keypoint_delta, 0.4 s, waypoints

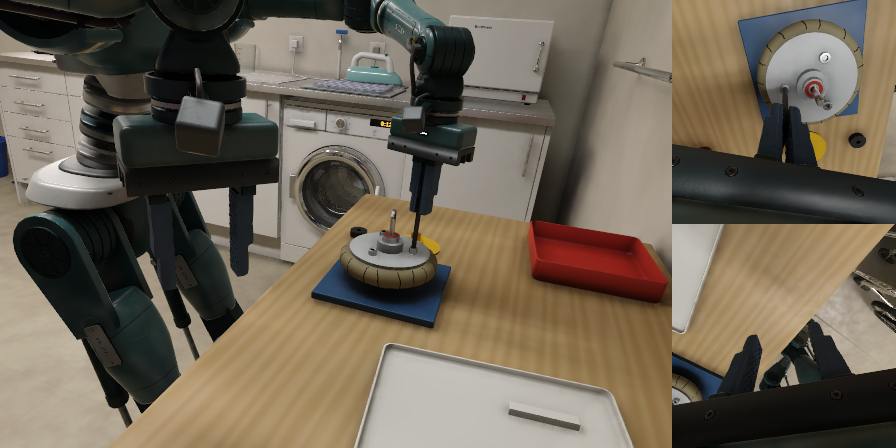R -97 189 349, -1 100 0, -87 -1 -49, 49. L 139 229 642, -1 100 -1, -74 0 67, 5. Base. Camera 371, 2 38 92, 100 -6 0

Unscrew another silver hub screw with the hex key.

R500500500 L499496501498500487499500512 B500500500
